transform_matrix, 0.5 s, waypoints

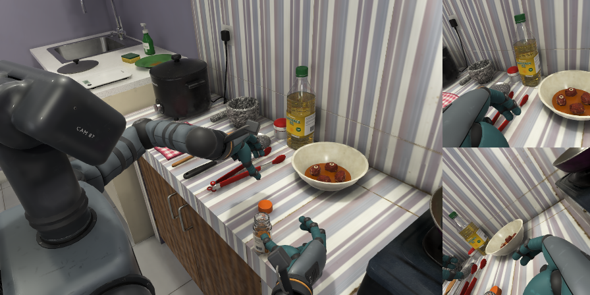R 402 -76 110, 27 93 -25, 96 -27 2, 72, tips 15 4 125, 24 90 126, 6 90 125, -10 40 66, -21 39 59. L 488 110 142, 43 -17 -89, -67 -71 -19, 62, tips 15 -8 124, 24 -85 126, 6 -85 126, -10 -40 66, -21 -39 60. Camera 69 -412 612, 44 73 -53, 81 -57 -10
right matrix: 0.048 0.962 0.267 0.402 0.242 -0.271 0.932 -0.076 0.969 0.020 -0.245 0.110; gripper: 0.072; thumb: 0.015 0.004 0.125; index: 0.024 0.090 0.126; middle: 0.006 0.090 0.125; ring: -0.010 0.040 0.066; little: -0.021 0.039 0.059
left matrix: 0.599 -0.673 0.433 0.488 -0.678 -0.714 -0.172 0.110 0.425 -0.190 -0.885 0.142; gripper: 0.062; thumb: 0.015 -0.008 0.124; index: 0.024 -0.085 0.126; middle: 0.006 -0.085 0.126; ring: -0.010 -0.040 0.066; little: -0.021 -0.039 0.060

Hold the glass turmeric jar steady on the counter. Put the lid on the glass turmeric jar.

right matrix: 0.062 0.974 0.217 0.383 0.247 -0.226 0.942 -0.073 0.967 -0.005 -0.255 0.085; thumb: 0.015 0.003 0.125; index: 0.024 0.091 0.126; middle: 0.006 0.091 0.125; little: -0.021 0.039 0.060
left matrix: 0.655 -0.693 0.300 0.474 -0.710 -0.701 -0.067 0.094 0.256 -0.169 -0.952 0.081; thumb: 0.015 -0.009 0.124; index: 0.023 -0.086 0.126; middle: 0.006 -0.086 0.126
